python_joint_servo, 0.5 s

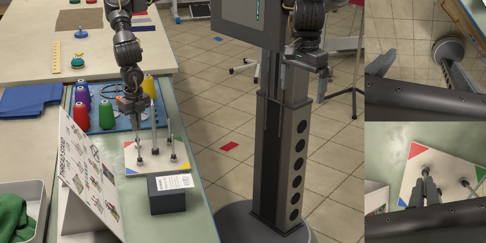R joints 82 16 -114 86 -64 -6 69, 518 -143 103, 0 0 -100, -100 -3 0, 7. L joints -14 124 12 125 -66 24 138, 367 478 412, 0 0 -100, 0 -100 0, 110. Torso joints 892. Base. Camera 1360 1267 984, -53 -71 -47, -79 61 -3
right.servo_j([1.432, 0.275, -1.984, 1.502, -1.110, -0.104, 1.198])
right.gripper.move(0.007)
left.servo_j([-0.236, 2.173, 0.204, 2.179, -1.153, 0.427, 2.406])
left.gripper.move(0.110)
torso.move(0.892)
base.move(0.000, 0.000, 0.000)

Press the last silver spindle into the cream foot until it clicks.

right.servo_j([1.406, 0.267, -1.992, 1.470, -1.092, -0.115, 1.177])
right.gripper.move(0.000)
left.servo_j([-0.238, 2.173, 0.205, 2.178, -1.152, 0.427, 2.406])
